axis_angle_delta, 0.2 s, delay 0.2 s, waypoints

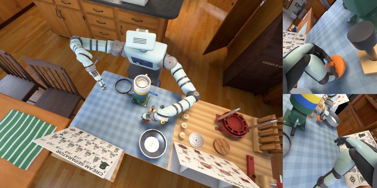R 499 -202 201, 0 0 -100, 58 81 0, 81, tips 13 -30 90, 18 108 91, 3 109 93. L 592 181 46, 0 0 -100, -19 98 0, 4, tips 14 -25 91, 16 -46 93, 5 -37 56. Base. Camera 876 213 970, -45 -13 -88, -33 94 3

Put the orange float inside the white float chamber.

right position: 0.0 -0.1 0.0; rotation: 0.95 -0.32 0.01 0.1; gripper: 8.0; thumb: 0.0 -0.1 -0.1; index: 0.0 0.0 0.1; middle: 0.0 0.0 0.0
left position: -0.9 -0.3 10.0; rotation: 0.16 -0.60 -0.79 0.4; gripper: 0.0; thumb: 0.0 -0.4 -0.2; index: 0.1 0.8 -0.4; middle: 0.0 0.0 -0.2
base: 0.0 0.0 0.0
